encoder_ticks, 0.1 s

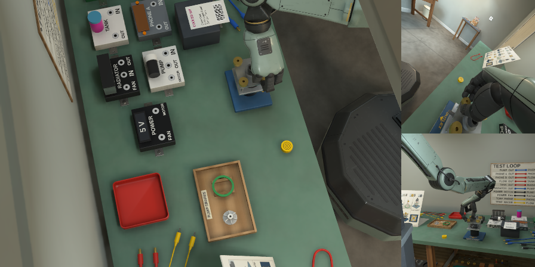R joints 48 33 54 33 -104 -115, 499 -321 138, 0 0 -100, 34 94 0, 15, tips 19 39 149, 31 72 150, 8 74 150, -13 50 68. Torso joints 825. Base. Camera 1051 163 1591, -20 -29 -94, -83 56 1
2597,2427,2661,2426,861,739,15,19,39,149,31,72,150,8,74,150,-13,50,68,825,0,0,2048

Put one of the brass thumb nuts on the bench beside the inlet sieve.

2597,2426,2671,2427,854,744,0,21,51,145,30,66,148,8,69,148,-13,52,67,825,0,0,2048
